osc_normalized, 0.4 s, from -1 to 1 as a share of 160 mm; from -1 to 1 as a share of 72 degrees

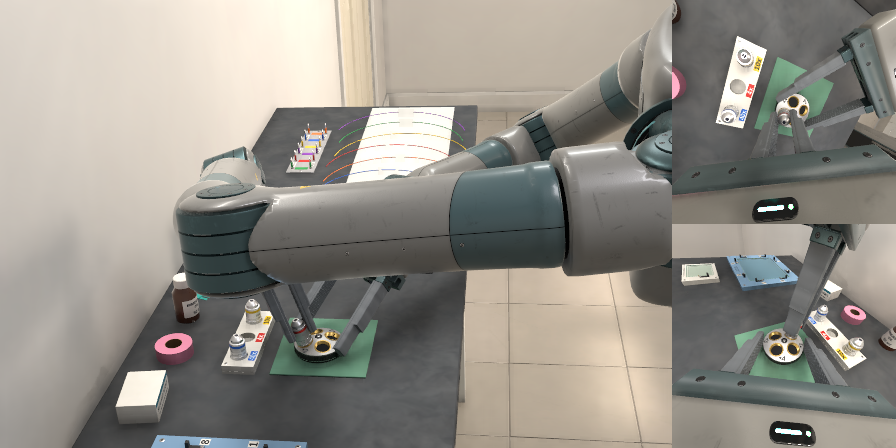R 561 -1 875, 29 80 -53, 94 -34 0, 75. L 585 19 900, -21 -15 -97, -73 -63 26, 22. Base. Camera 85 1085 1650, 33 -83 -45, -94 -34 -7

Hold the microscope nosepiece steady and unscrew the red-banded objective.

[0.000, 0.000, 0.000, 0.000, 0.000, 0.000, -0.06, 0.000, 0.001, 0.000, 0.145, 0.102, 0.660, 0.76, 0.000, 0.000, 0.000]
